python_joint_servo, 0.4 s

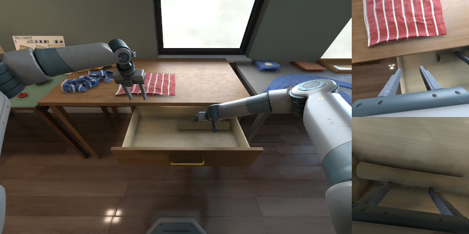R joints 87 29 -124 91 -138 47 93, 759 -194 667, 57 0 -82, 0 100 0, 128. L joints 99 36 -98 93 85 -79 -123, 713 207 899, 24 0 -97, -1 -100 0, 64. Torso joints 601. Base. Head 0 45. Camera 137 0 1328, 70 0 -71, 0 -100 0
right.servo_j([1.526, 0.504, -2.172, 1.583, -2.412, 0.822, 1.625])
right.gripper.move(0.128)
left.servo_j([1.721, 0.637, -1.703, 1.627, 1.478, -1.384, -2.144])
left.gripper.move(0.064)
torso.move(0.601)
base.move(0.000, 0.000, 0.000)
head.move(0.001, 0.787)

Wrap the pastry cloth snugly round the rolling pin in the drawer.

right.servo_j([1.520, 0.480, -2.180, 1.523, -2.387, 0.786, 1.602])
left.servo_j([1.718, 0.637, -1.704, 1.628, 1.476, -1.381, -2.142])
torso.move(0.603)
head.move(0.001, 0.784)
